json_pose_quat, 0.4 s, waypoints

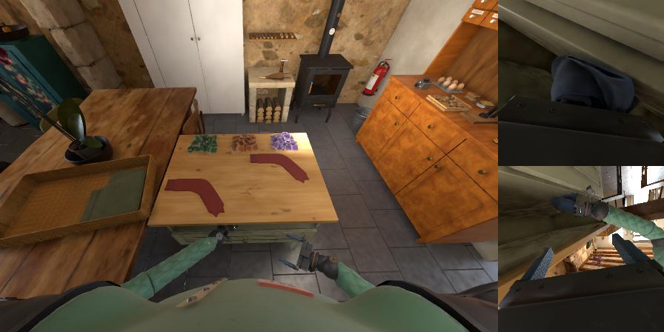R 359 -175 725, 44 87 -21, -89 45 -3, 110. L 592 80 586, 82 -46 -34, 36 88 -32, 8. Base. Head 0 50. Camera 131 -2 1610, 64 0 -77, 0 -100 0
{"right": {"position": [0.359, -0.175, 0.725], "rotation": [0.540, -0.416, 0.658, 0.320], "gripper": 0.110}, "left": {"position": [0.592, 0.080, 0.586], "rotation": [0.523, 0.065, 0.816, -0.238], "gripper": 0.008}, "base": [0.000, 0.000, 0.000], "head": [-0.002, 0.872]}

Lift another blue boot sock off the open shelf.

{"right": {"position": [0.377, -0.135, 0.658], "rotation": [0.556, -0.407, 0.631, 0.356]}, "left": {"rotation": [0.521, 0.067, 0.816, -0.240], "gripper": 0.009}}
